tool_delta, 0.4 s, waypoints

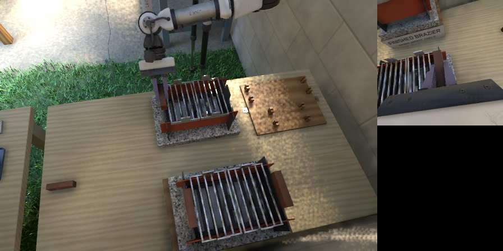R -72 642 417, 13 71 -69, -98 0 -19, 19. Base. Camera 824, 3 90 43, 100 -3 0

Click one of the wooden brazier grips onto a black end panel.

R492500507500501500481 B500500500
